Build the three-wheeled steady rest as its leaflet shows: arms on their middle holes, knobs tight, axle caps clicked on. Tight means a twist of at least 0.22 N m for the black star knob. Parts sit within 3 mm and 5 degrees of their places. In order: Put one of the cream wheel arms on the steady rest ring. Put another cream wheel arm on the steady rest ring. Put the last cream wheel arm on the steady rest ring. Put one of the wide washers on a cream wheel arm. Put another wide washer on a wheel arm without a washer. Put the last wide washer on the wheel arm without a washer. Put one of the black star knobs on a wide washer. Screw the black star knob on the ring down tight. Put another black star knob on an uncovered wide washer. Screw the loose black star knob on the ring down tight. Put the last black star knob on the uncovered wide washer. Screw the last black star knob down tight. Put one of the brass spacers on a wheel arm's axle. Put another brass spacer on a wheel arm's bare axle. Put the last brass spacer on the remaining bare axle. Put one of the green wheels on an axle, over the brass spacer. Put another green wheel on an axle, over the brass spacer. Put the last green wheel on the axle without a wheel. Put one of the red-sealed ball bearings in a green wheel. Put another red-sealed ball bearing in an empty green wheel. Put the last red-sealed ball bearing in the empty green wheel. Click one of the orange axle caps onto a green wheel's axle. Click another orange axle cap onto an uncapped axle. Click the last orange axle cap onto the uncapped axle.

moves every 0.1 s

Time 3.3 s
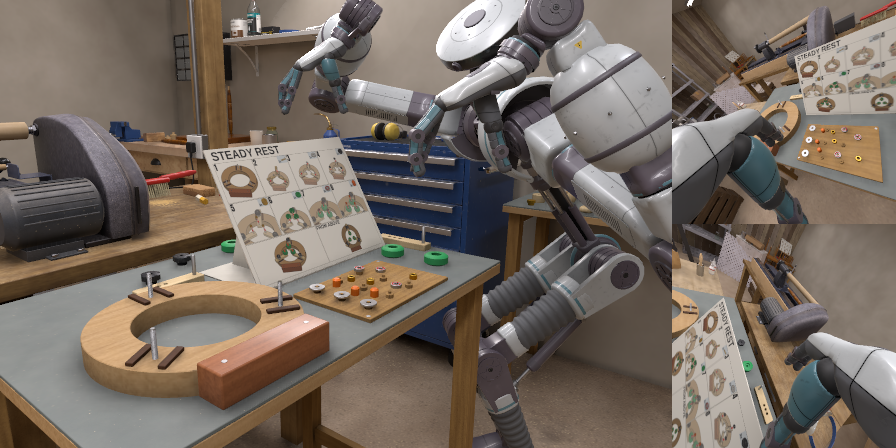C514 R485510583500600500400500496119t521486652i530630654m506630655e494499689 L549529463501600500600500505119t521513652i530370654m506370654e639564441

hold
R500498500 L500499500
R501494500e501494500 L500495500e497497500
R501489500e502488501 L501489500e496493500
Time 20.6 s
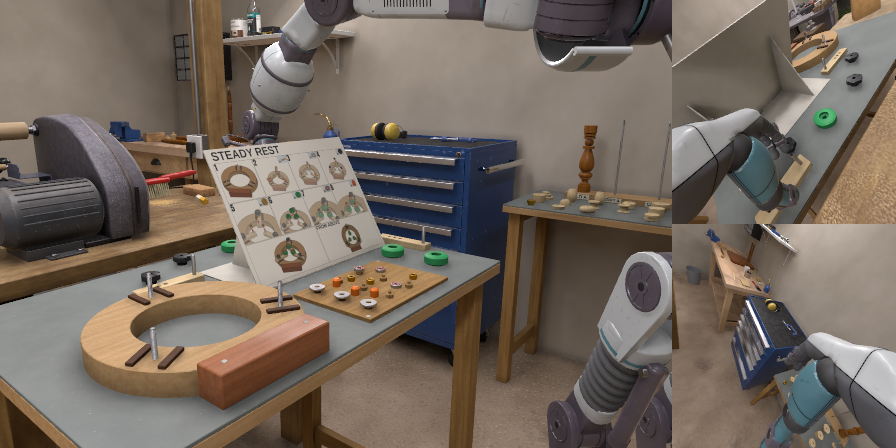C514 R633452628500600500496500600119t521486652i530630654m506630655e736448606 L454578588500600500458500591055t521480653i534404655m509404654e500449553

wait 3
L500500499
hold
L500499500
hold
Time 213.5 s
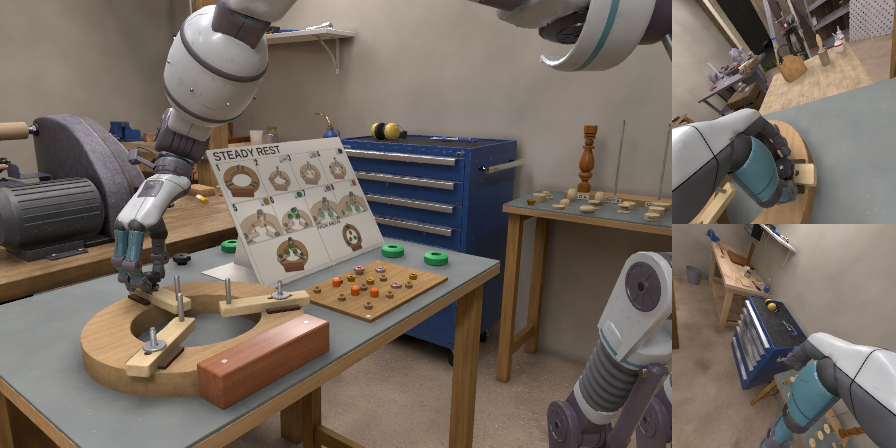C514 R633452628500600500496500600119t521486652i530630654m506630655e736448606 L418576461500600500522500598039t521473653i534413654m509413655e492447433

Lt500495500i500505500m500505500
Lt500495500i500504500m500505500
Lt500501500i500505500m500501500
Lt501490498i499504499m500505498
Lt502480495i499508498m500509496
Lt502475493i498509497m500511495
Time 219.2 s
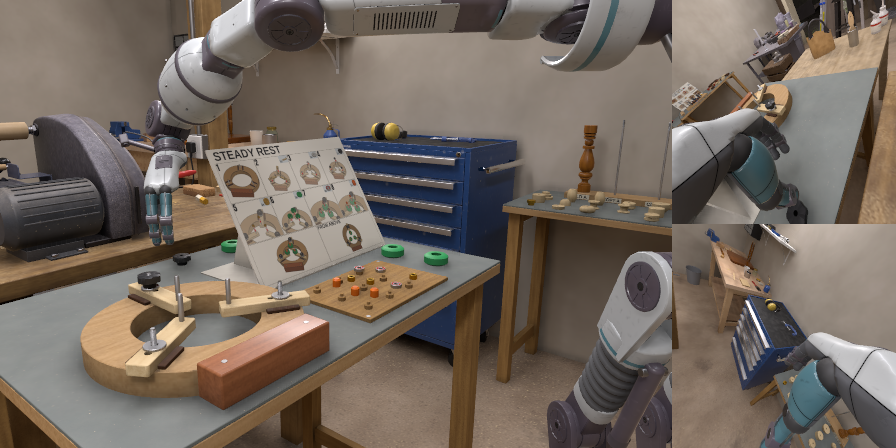C514 R632452628500600500496500600119t521486652i530630654m506630655e736448606 L407572520501600500478500598053t521479653i533405655m509405655e479465483

L510514536
L510513527500500501500
L508513517
L504512509
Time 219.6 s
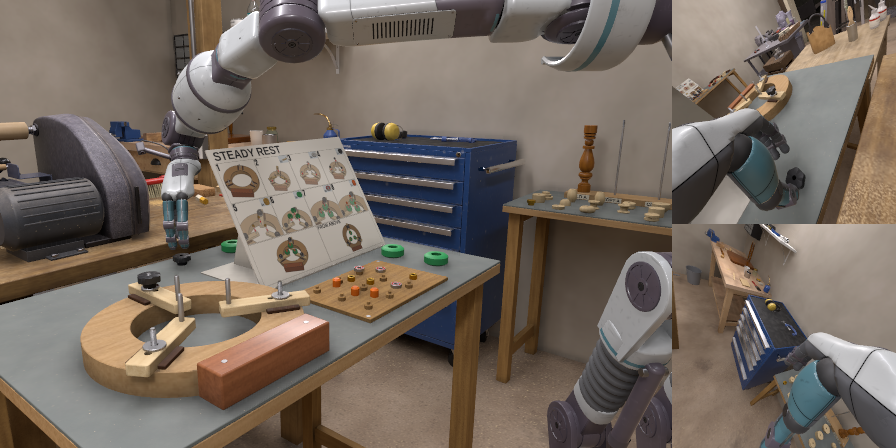C514 R633452628500600500496500600119t521486652i530630654m506630655e736448606 L411579532500600500478500597054t521479653i533405655m509405655e479470492

L502509504
L501505501
L500502500
hold
hold
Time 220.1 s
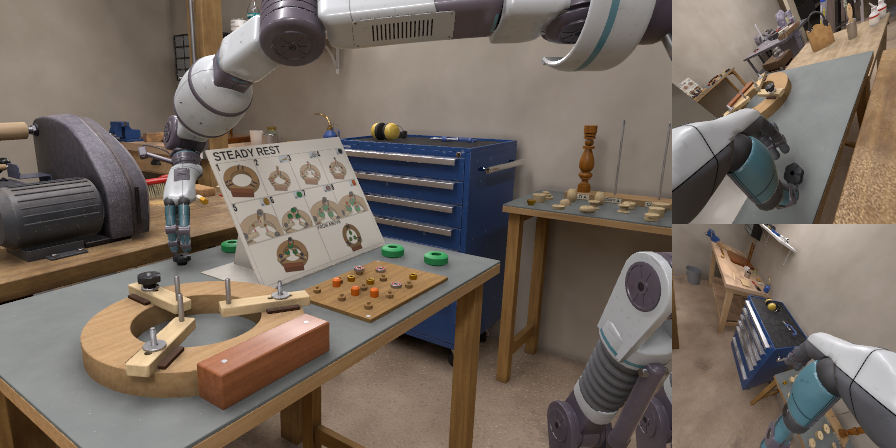C514 R633452628500600500496500600119t521486652i530630654m506630655e736448606 L412581533500600500478500597054t521479653i533405655m509405655e479471494

L500501500
hold
hold
hold
L499504499
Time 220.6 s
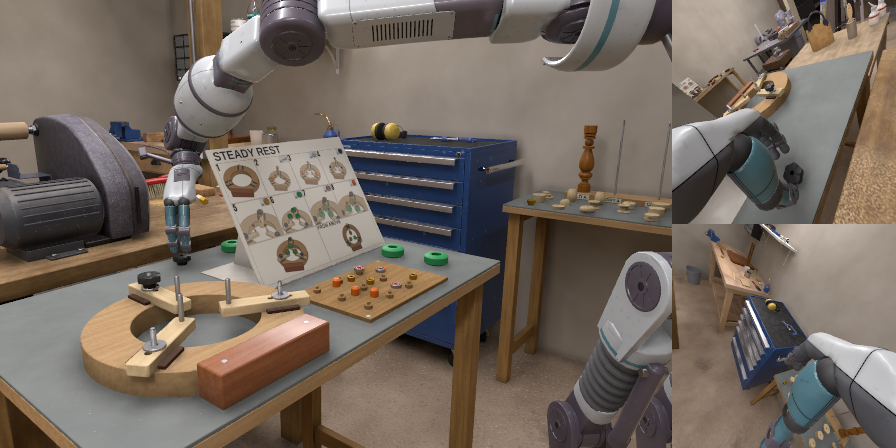C514 R633452628500600500496500600119t521486652i530630654m506630655e736448606 L412581533500600500478500598054t521479653i533405655m509405655e479471494

L499509499
L499513500
L499513501
L499511500
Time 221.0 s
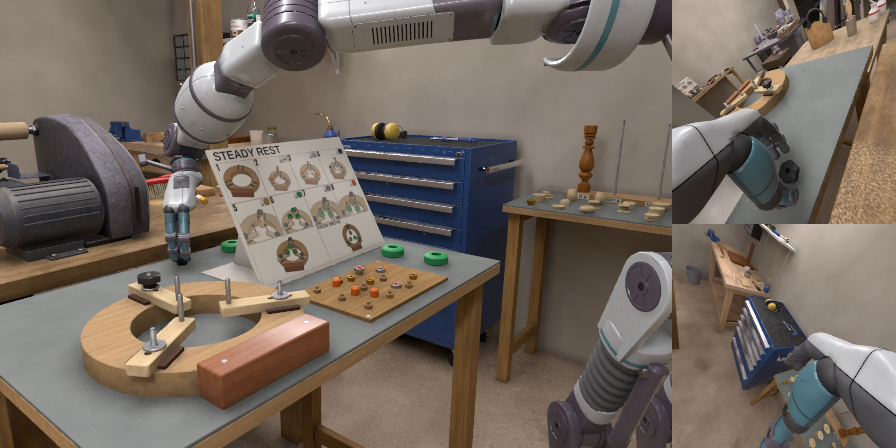C514 R633452628500600500496500600119t521486652i530630654m506630655e736448606 L411585533500600500478500597054t521479653i533405655m509405655e479473497

L500509500
L501507500
L500505500
L500503499
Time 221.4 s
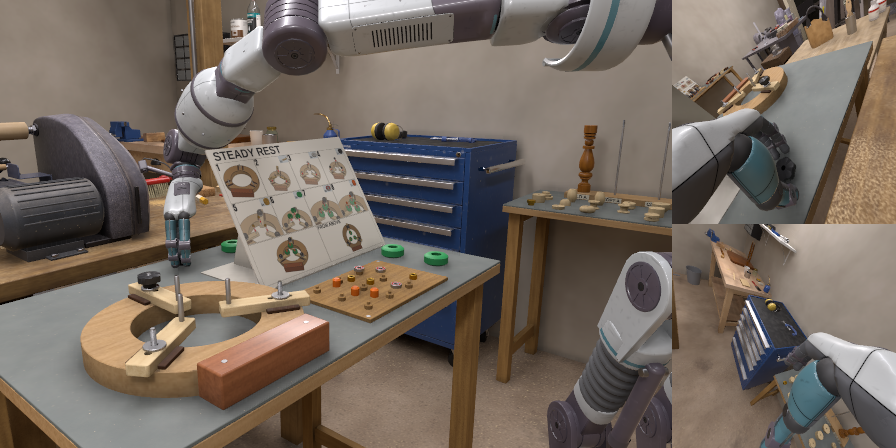C514 R633452628500600500496500600119t521486652i530630654m506630655e736448606 L411589533500600500478500597054t521479653i533405655m509405655e480475499

L500502500
hold
Lt500498500i500502500m500502500
Lt500494500i500505500m500506500
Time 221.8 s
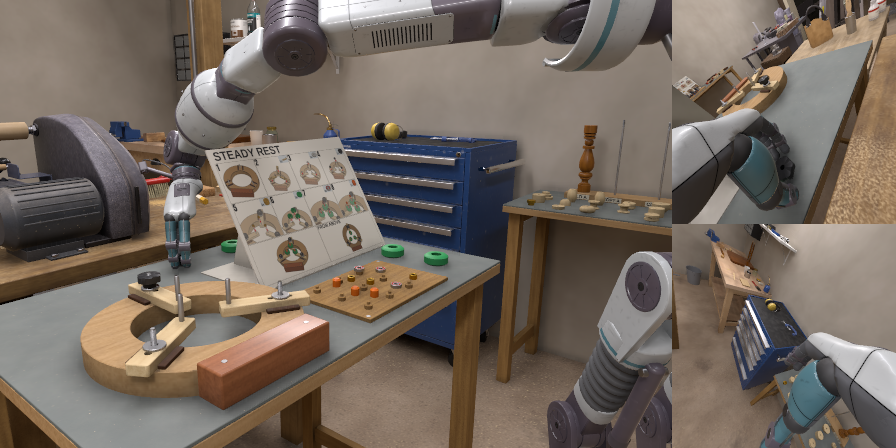C514 R633452628500600500496500600119t521486652i530630654m506630655e736448606 L411589533500600500478500598052t521479653i533406655m509406655e480475499

hold
Lt500495500i500505500m500506500
Lt500495500i500505500m500506500
Li500505500m500506500
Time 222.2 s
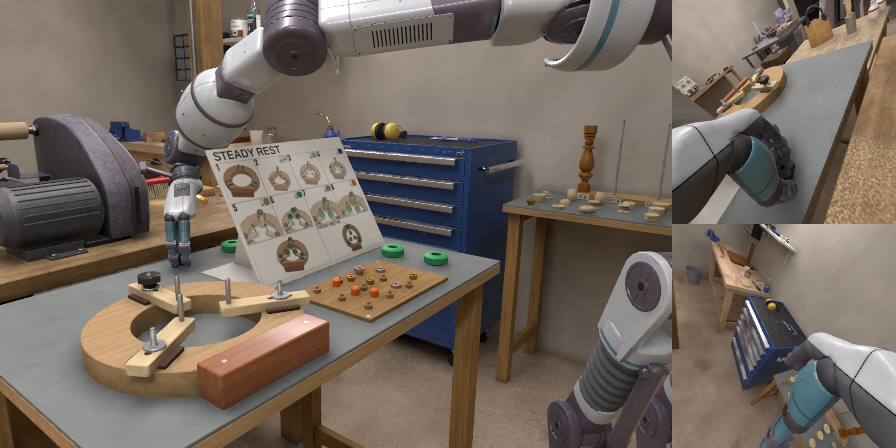C514 R633452628500600500496500600119t521486652i530630654m506630655e736448606 L411589533500600500478500598040t521473654i533411655m509413655e480475499

Lt500495500i500505500m500506500
Lt500499500i500505500m500502500
Li500505500m500500499
Lt500500499i500505500
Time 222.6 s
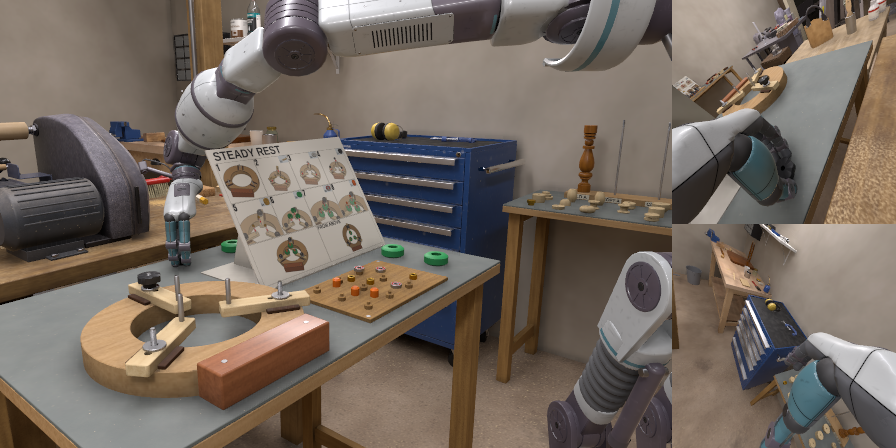C514 R633452628500600500496500600119t521486652i530630654m506630655e736448606 L411589533500600500478500598034t521472654i533418655m509416655e480475499

Lt500494499i500501500m500504499
Lt501485497i499504499m500508498
Lt501483497i499504498
Lt501483496i499507498m500508497
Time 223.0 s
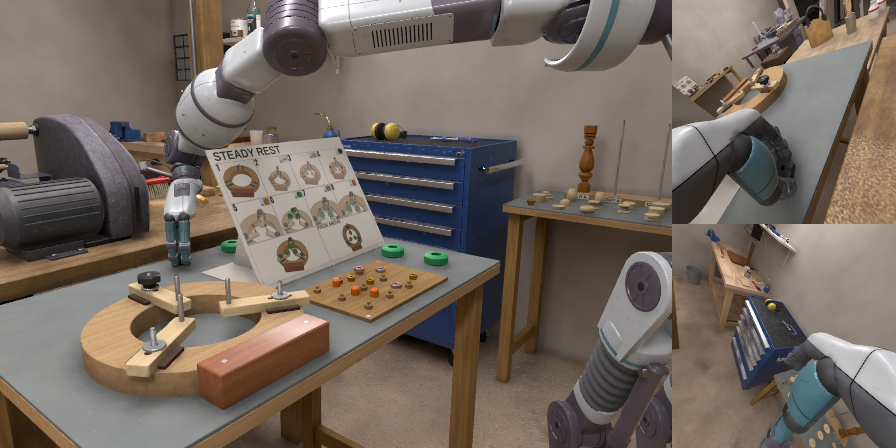C514 R633452628500600500496500600119t521486652i530630654m506630655e736448606 L411589533500600500478500598031t521469653i533418655m509417655e480475499

Lt501482496i499508498m500509497
hold
Lt502482496i499508498
Lm499510497
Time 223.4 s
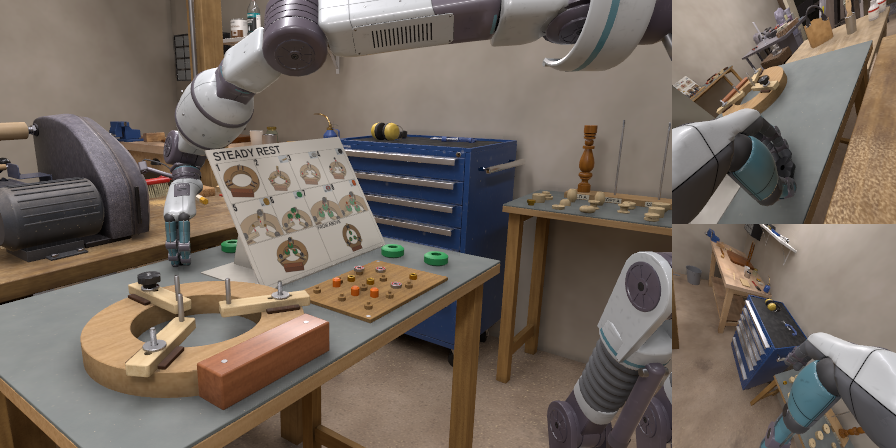C514 R633452628500600500496500600119t521486652i530630654m506630655e736448606 L411589533500600500478500598031t521469653i534418655m509417655e480475499

L500499500t502481495
L500497500t502480495i499509497m499510496
L500494500
L500491499t502480495m500511496
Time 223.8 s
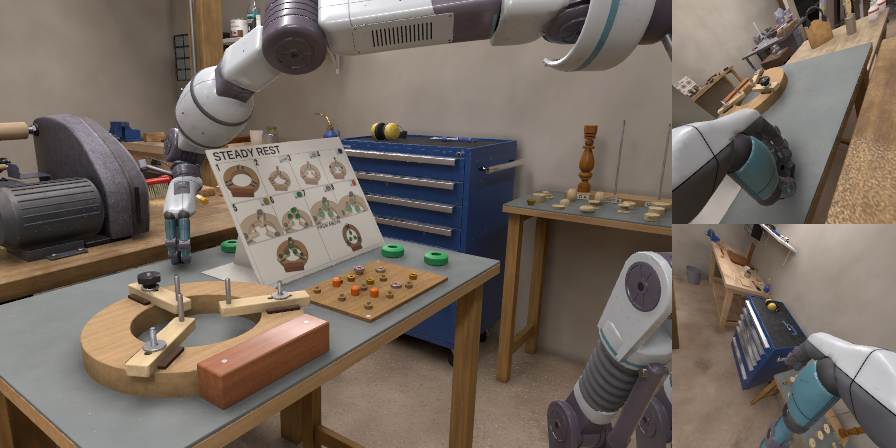C514 R633452628500600500496500600119t521486652i530630654m506630655e736448606 L411588533500600500478500598030t521469653i534418654m508418654e480474498

L500488500t502479495
L500484500
L500478498500496500500t502478494i498509498
L499472494500492500500i498510498m500511496
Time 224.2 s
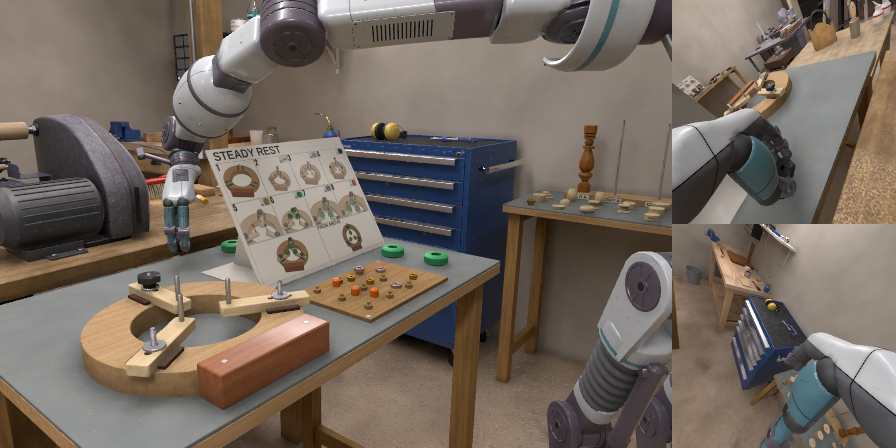C514 R633452628500600500496500600119t521486652i530630654m506630655e736448606 L411580532499600500474500597030t521469653i534418654m509418654e479471495

L498468488500489499500t503476493i498510497m500512495
L497466482500486499500i499511497
L496466475500483499500t503477494
L496468470500482499500
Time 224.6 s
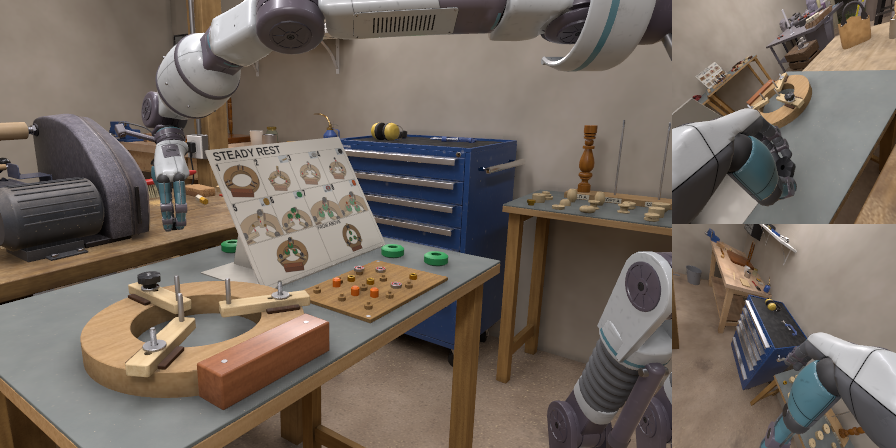C514 R633452628500600500496500600119t521486652i530630654m506630655e736448606 L410565523500600500454500589030t522469653i534418654m509418654e479466487

L497471467500481499500
Re499500500 L499474467500481500500e501492475
L500478466500481500500e502493474
L501482466500481499500e504494475
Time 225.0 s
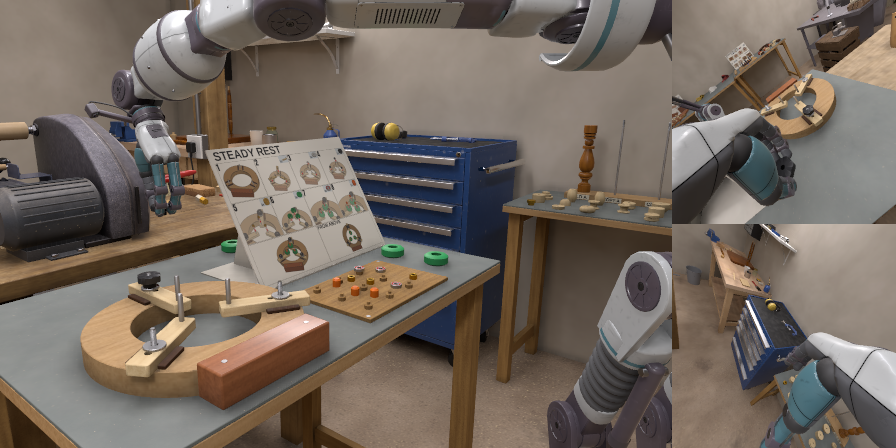C514 R633452628500600500496500600119t521486652i530630654m506630655e736448606 L409556511499600500434499575030t522469653i534418654m509418654e479462476

L503485465500480499500
L504488466500481499500
L506490466500481499500
L508493466500481499500
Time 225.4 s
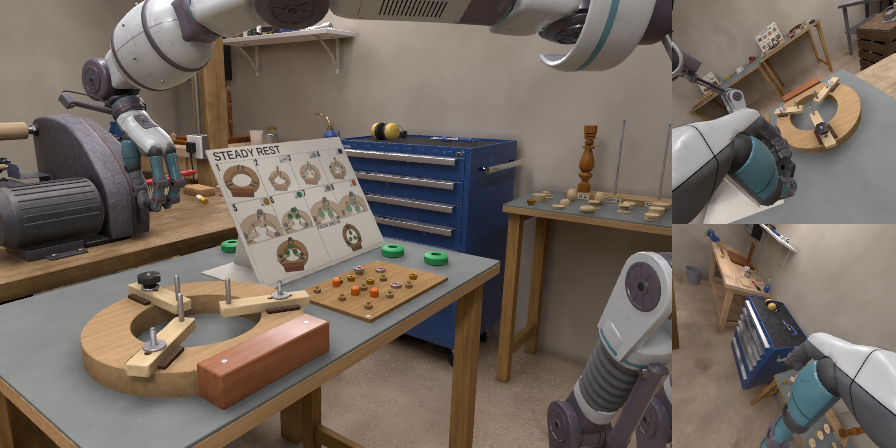C514 R633452628500600500496500600119t521486652i530630654m506630655e736448606 L411550495500600500414500550030t522469653i534418654m509418654e481459465

L510495466500481499500
L511497467500481499500e508495471
L512499468500481500500e509497468
L513502468500481500500
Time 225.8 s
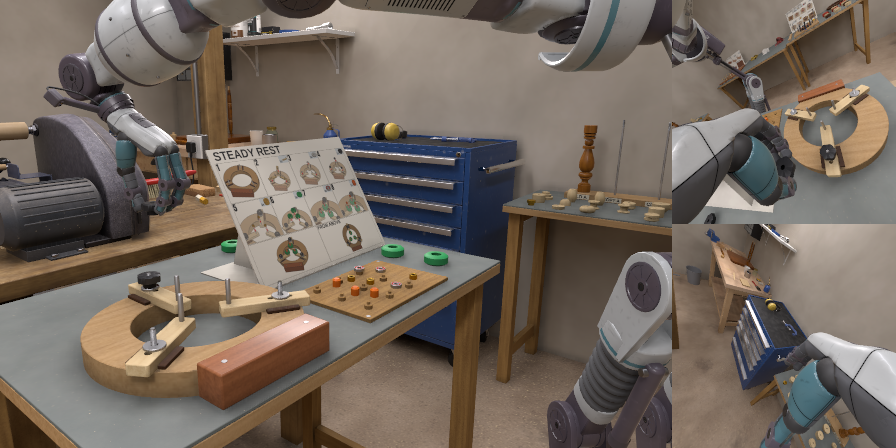C514 R633452628500600500496500600119t521486652i530630654m506630655e736448606 L415549483500600500404500527030t522469653i534418654m509418654e484456453

L514503468500481499500
L514503468501481499500
L515504468501481500500
L515505468500481500500e516499465
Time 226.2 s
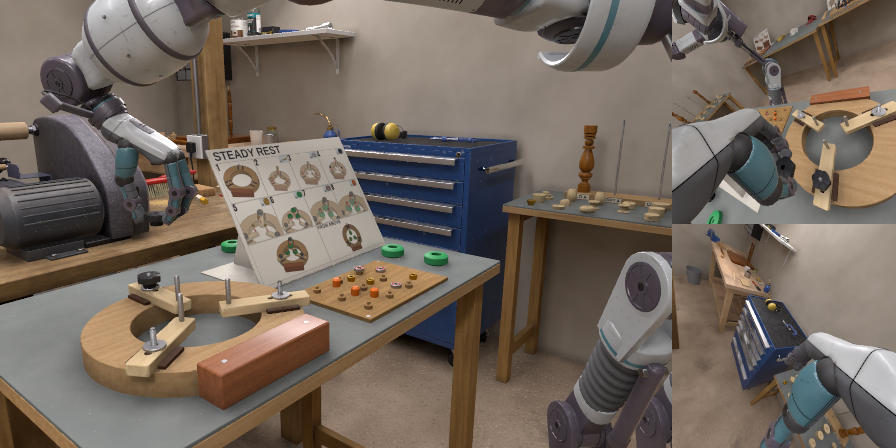C514 R632452628500600500496500600119t521486652i530630654m506630655e736448606 L421551469499600500400499500030t522469653i534418654m509418654e489453439

L516505468500481499500
L515505467501481499500
L515506467501481500500
L515505467500481500500
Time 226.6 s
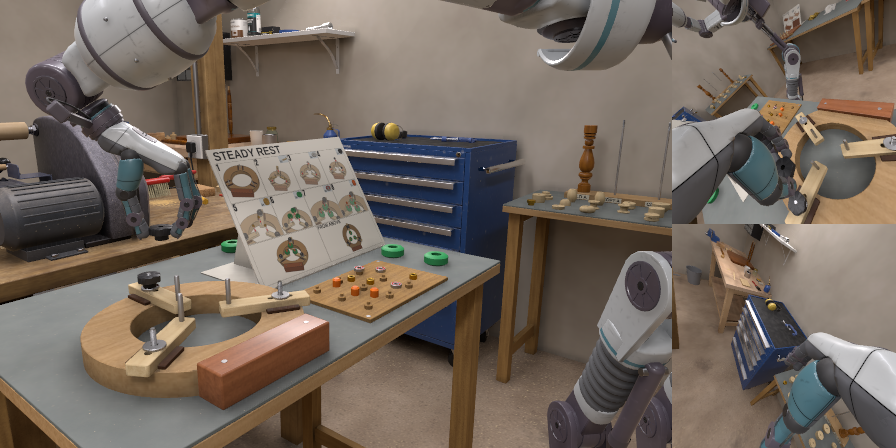C514 R632452628500600500496500600119t521486652i530630654m506630655e736448606 L427553455500600500404500472030t522469653i534418654m509418654e496453425

L515505468500481500500e521501469
L514504467501481500500e522503469
L512504467501481500500e522503471
L511502466501481499500
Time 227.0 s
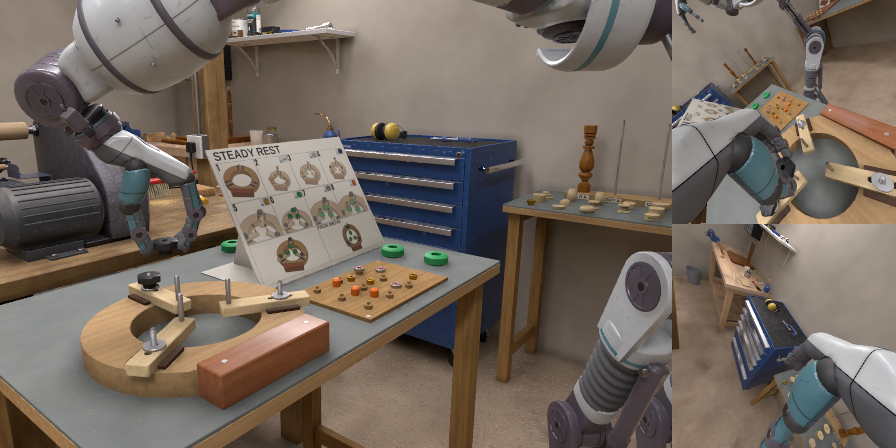C514 R633452628500600500496500600119t521486652i530630654m506630655e736448606 L433555442500600500416499446030t522469653i534418654m509418654e505453413

L510502465500481499500
L509501464500481500500
L508501465500481500500
L507501465500481500500
